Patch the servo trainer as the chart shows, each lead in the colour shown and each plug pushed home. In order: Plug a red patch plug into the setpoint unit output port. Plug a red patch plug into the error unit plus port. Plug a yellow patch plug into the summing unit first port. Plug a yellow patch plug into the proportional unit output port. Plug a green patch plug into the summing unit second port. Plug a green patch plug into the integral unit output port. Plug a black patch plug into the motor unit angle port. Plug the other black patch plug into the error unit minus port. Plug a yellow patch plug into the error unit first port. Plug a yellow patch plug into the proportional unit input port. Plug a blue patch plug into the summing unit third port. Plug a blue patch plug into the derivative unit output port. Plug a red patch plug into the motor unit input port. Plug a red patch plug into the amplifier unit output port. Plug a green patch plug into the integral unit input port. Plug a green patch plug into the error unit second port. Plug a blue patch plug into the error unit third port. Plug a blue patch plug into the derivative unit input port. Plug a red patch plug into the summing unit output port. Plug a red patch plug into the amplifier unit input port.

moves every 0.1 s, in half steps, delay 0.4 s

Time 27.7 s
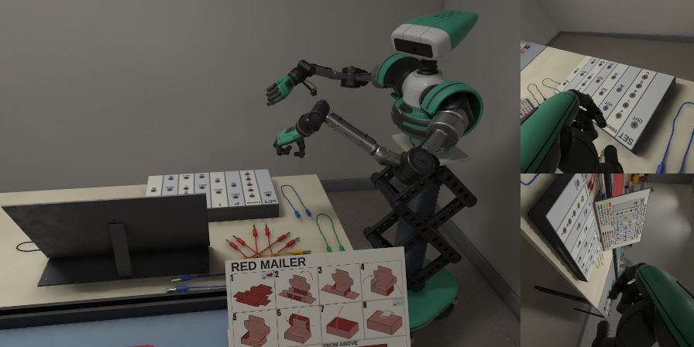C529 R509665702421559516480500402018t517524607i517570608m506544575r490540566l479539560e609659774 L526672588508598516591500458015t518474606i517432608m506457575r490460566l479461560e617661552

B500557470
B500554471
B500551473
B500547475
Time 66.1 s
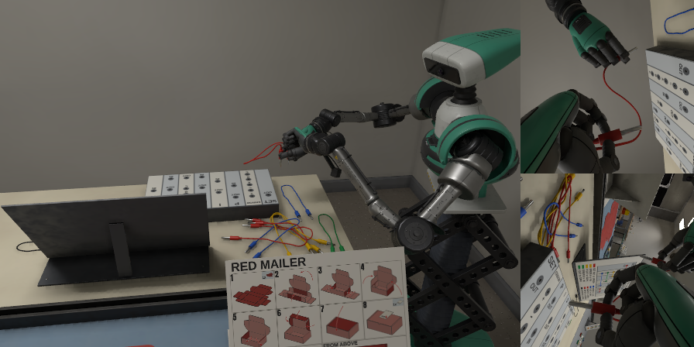C529 R523681618410544502498501400001t517534606i522556608m506545563r490542556l478541551e629674689 L516664575412544520478501402002t517466607i519443608m506455562r490456555l478458550e601681492

R499490501500502500500
hold
hold
hold
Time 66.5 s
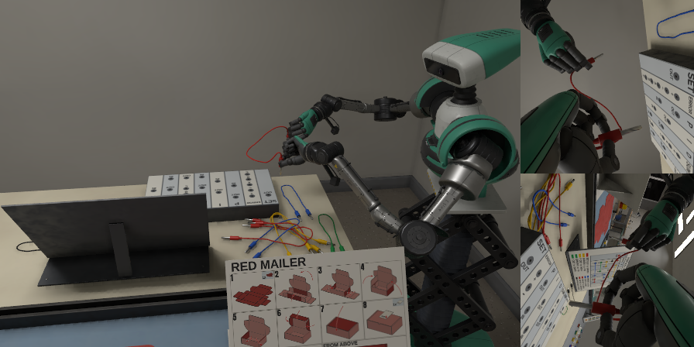C529 R523670625410543505495500400001t517534606i522556608m506545563r490542556l478541551e631669693 L516669576413544520477501403002t517466607i519443608m506455562r490456555l478458550e604684491

hold
hold
hold
L500500500 B500498501
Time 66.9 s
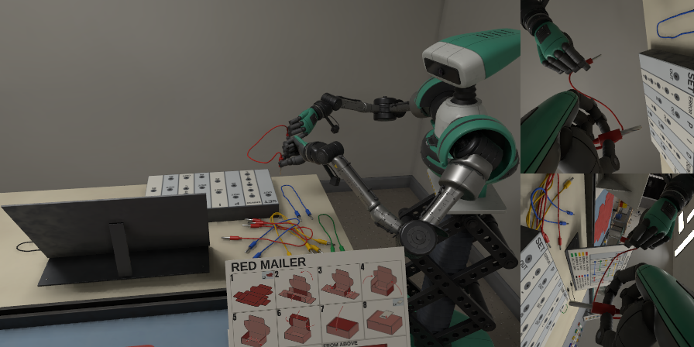C529 R523669625410544505494500400001t517534606i522556608m506545563r490542556l478541551e631669693 L516669576413544520477501403002t517466607i519443608m506455562r490456555l478458550e604684491

B499494504
R501498501 B498490508
Lt502494497i501506496 B497486511
B496482514
B495478517
B494474520
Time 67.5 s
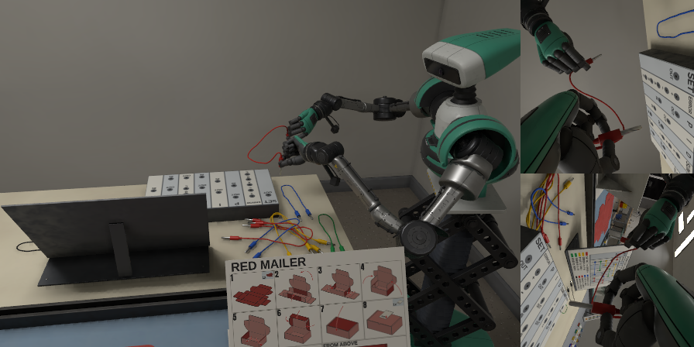C529 R523669625410544505495500400001t517534606i522556608m506545563r490542556l478541551e630669695 L516669576412544520478501402002t517466607i519443608m506455562r490456555l478458550e606684493

B494470523
B494466526
B493463529
B492459531
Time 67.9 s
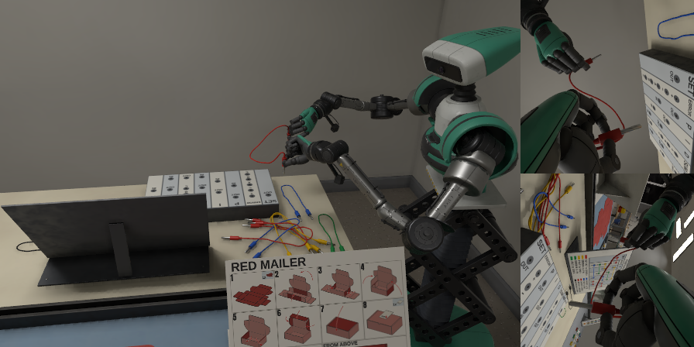C529 R524669626410544501499500400001t517534606i522556608m506545563r490542556l478541551e629669700 L519669577412544517482501402002t518466607i519443608m506455562r490456555l478458550e611684497

B491456534
B491454536
B491451538
B491448539
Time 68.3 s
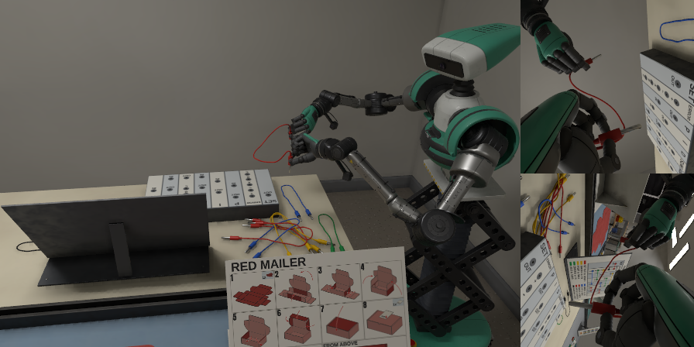C529 R525669629410544494506500400001t517534606i522556608m506545563r490542556l478541551e624669710 L524669579411544510489501401002t518466606i519443608m506455562r490456555l478458550e622684506

B490446541
B490445542
B490443544
B489442545
